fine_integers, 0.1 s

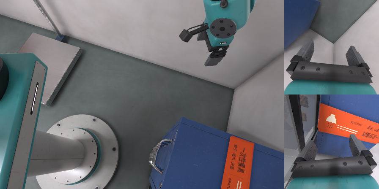R 706 -203 699, 0 0 -100, -7 100 0, 94. L 653 295 732, 1 -4 -100, -7 100 -4, 94. Camera 430 -31 1189, 1 36 -93, 100 -3 -1
70595,-20305,69870,-1098,31395,2,9400,65326,29528,73219,-1099,31294,-620,9400

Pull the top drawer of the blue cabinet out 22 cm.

70595,-20292,69863,-1099,31396,0,9400,61485,27195,71608,-1358,30951,-2139,9400
